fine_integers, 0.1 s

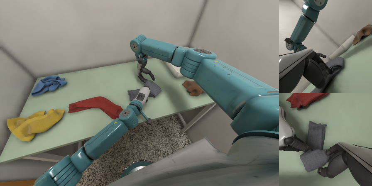R 546 -260 861, -53 -56 -64, 43 47 -77, 30, tips 15 24 124, 21 70 125, 4 69 125. L 480 -214 832, 50 -50 -71, -50 50 -71, 0, tips 21 -44 80, 17 -47 124, 6 -44 75. Base. Head -22 52. Camera 158 -28 1305, 57 -23 -79, -38 -93 0
54562,-25981,86086,-9478,-24110,11290,3033,1503,2419,12439,2111,6961,12519,402,6943,12519,48031,-21396,83214,-10140,24570,-10146,0,2150,-4435,8008,1739,-4662,12413,622,-4359,7458,0,0,0,-3847,9085

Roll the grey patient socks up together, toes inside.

54795,-26068,87360,-9845,-24941,10153,3034,1496,2432,12439,2107,6951,12520,398,6971,12518,48007,-21415,83232,-10149,24579,-10152,0,2140,-4444,7992,1697,-4703,12427,644,-4361,7519,15,-7,0,-3817,9085
